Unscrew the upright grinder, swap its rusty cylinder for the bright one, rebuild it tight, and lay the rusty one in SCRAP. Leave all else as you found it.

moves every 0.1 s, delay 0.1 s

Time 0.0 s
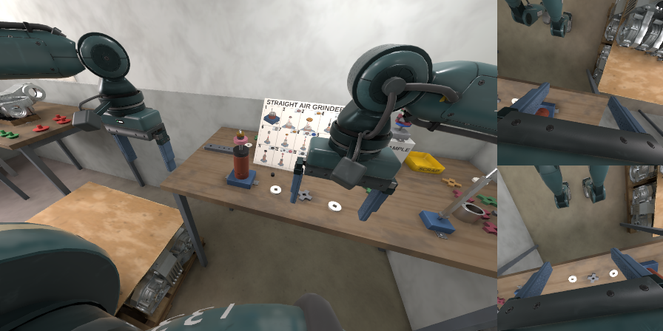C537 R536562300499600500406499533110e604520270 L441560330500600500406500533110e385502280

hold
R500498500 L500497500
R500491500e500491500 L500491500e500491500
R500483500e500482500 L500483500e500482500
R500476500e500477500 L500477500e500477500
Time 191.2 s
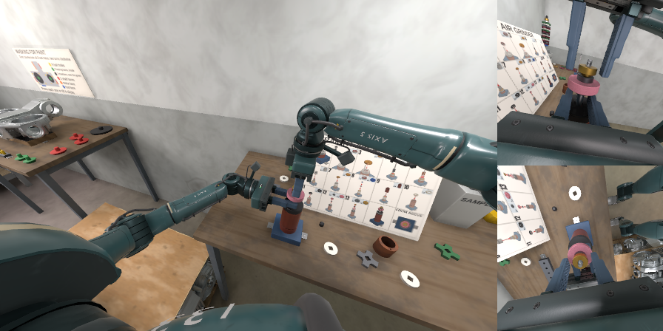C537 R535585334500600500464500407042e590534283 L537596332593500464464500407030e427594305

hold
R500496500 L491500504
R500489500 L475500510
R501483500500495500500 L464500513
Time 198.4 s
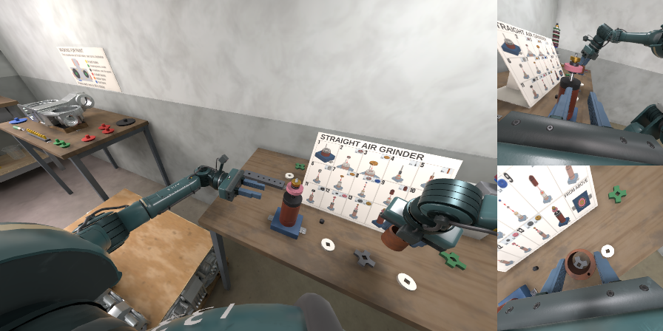C537 R600602309532591526563500423051e628539237 L512596342593500464464500407030e414589304

B487469532
B487468534
B486466536
B486465537
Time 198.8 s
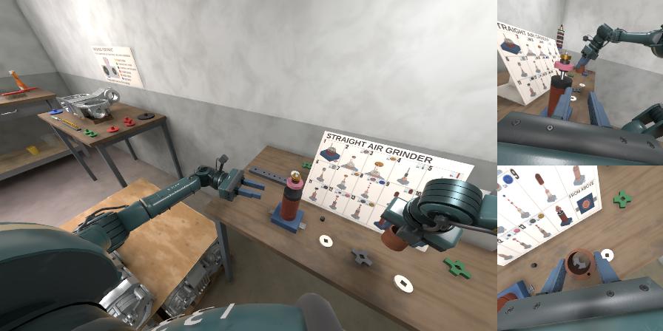C537 R600602309532591526563500423051e627539237 L512596342593500464464500407030e414589305

B485463538
B485462540
B485461541
B484460541
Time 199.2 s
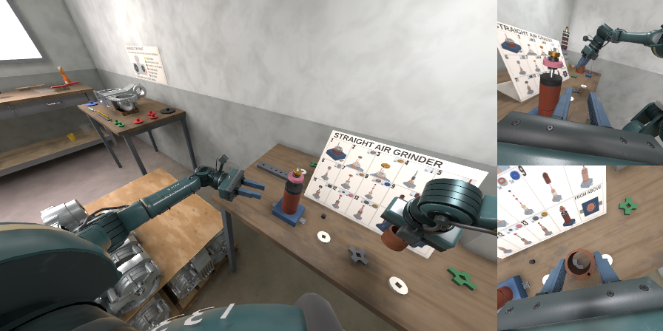C537 R600602309532591526563500423051e627539237 L512596342593500464464500407030e414589305

B484460541
B484460542
B484460543
B484460543
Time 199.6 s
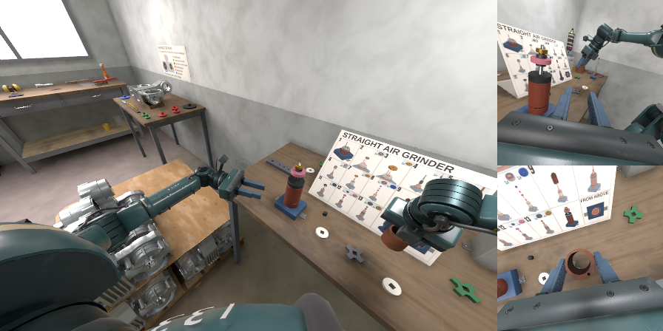C537 R600602309532591526563500423051e627539237 L512596342593500464464500407030e414589305

B484459543
B484460542
B484461540
B484462539
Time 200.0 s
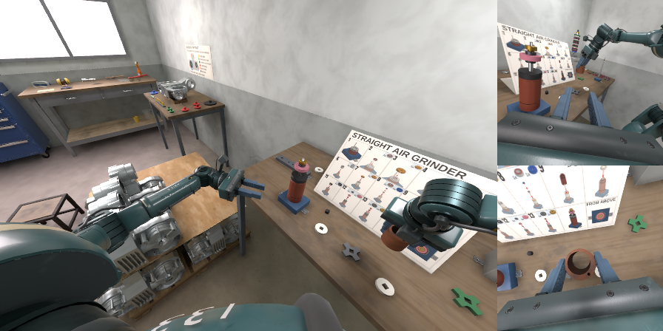C537 R600602309532591526563500423051e627539237 L512596342593500464464500407030e414589305

B485463539
B486464538
B486466536
B487468534
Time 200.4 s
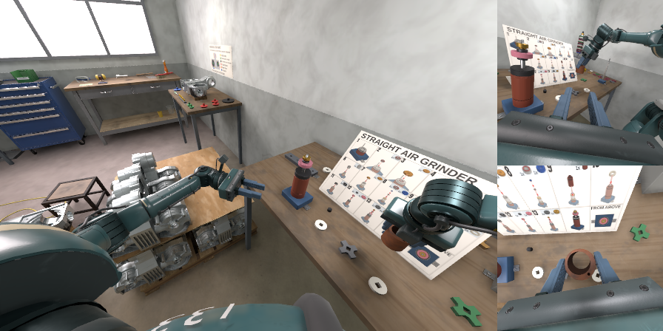C537 R600602309532591526563500423051e627539237 L512596342593500464464500407030e414589305

B488470532
B488471530
R500500500 B489473528
B490475526
